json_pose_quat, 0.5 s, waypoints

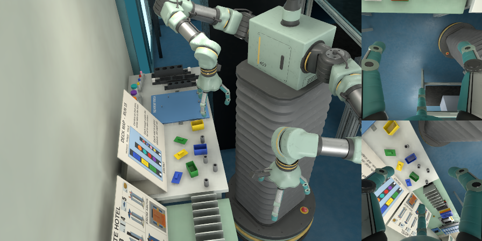R 372 -60 315, 0 0 -100, 3 100 0, 114, tips 0 -66 147, 56 32 147, -56 32 147. L 456 383 269, 0 0 -100, 0 -100 0, 142, tips 0 82 147, 71 -41 147, -71 -41 147. Base. Camera 962 723 1136, -36 -64 -67, -81 57 -11
{"right": {"position": [0.372, -0.060, 0.315], "rotation": [0.001, -0.014, -1.000, 0.000], "gripper": 0.114, "thumb": [0.000, -0.066, 0.147], "index": [0.056, 0.032, 0.147], "middle": [-0.056, 0.032, 0.147]}, "left": {"position": [0.456, 0.383, 0.269], "rotation": [0.001, 1.000, 0.000, -0.001], "gripper": 0.142, "thumb": [0.000, 0.082, 0.147], "index": [0.071, -0.041, 0.147], "middle": [-0.071, -0.041, 0.147]}, "base": [0.000, 0.000, 0.000]}

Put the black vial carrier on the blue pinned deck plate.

{"right": {"position": [0.334, -0.190, 0.315], "rotation": [0.000, -0.069, -0.998, -0.002], "gripper": 0.078, "thumb": [0.000, -0.052, 0.147], "index": [0.037, 0.021, 0.147], "middle": [-0.037, 0.021, 0.147]}, "left": {"position": [0.455, 0.383, 0.270], "rotation": [0.000, 1.000, 0.000, -0.001]}, "base": [0.000, 0.000, 0.001]}
